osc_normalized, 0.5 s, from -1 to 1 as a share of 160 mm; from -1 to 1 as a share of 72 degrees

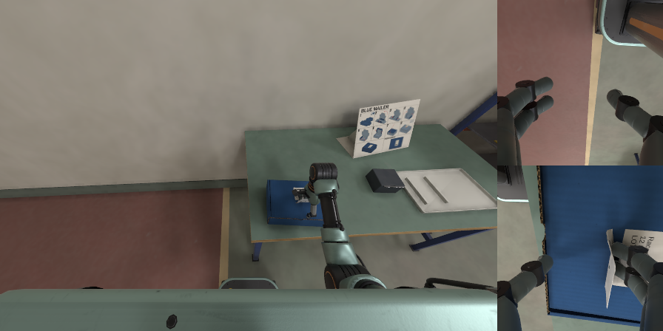R 438 -253 905, -9 -1 -100, 99 7 -9, 63, tips 0 -39 146, 12 41 147, -12 41 147. L -144 288 702, -24 0 -97, 0 -100 0, 60, tips 0 39 145, 12 -38 147, -12 -38 147. Base. Head 0 52. Camera 127 1 1595, 62 0 -78, 0 -100 0

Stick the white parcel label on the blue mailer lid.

[-0.036, -0.001, 0.000, 0.000, 0.000, 0.000, 0.29, 0.000, 0.016, 0.002, 0.000, -0.009, -0.007, 0.000, -0.015, -0.007, 0.000, 0.000, 0.000, 0.000, 0.000, 0.000, 0.05, 0.000, 0.000, 0.000, 0.000, 0.000, 0.000, 0.000, 0.000, 0.000, 0.000, 0.000, 0.000, 0.000, 0.000]
